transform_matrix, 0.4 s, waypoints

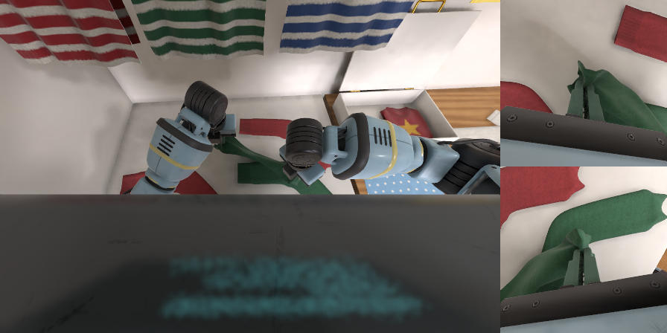R 382 -143 220, 14 -19 -97, -82 -57 -1, 4. L 506 96 220, 23 1 -97, 2 -100 0, 4. Base. Head 0 62. Camera 136 0 728, 47 0 -88, 0 -100 0
right matrix: 0.556 -0.819 0.139 0.382 -0.797 -0.573 -0.189 -0.143 0.235 -0.005 -0.972 0.220; gripper: 0.004
left matrix: 0.972 0.016 0.234 0.506 0.016 -1.000 0.005 0.096 0.234 -0.001 -0.972 0.220; gripper: 0.004
base: 0.000 0.000 0.000
head: 0.000 1.081

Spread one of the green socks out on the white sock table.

right matrix: 0.552 -0.822 0.138 0.378 -0.797 -0.569 -0.202 -0.214 0.245 0.001 -0.969 0.222; gripper: 0.006
left matrix: 0.970 0.005 0.244 0.504 0.004 -1.000 0.002 0.023 0.244 -0.001 -0.970 0.222; gripper: 0.005
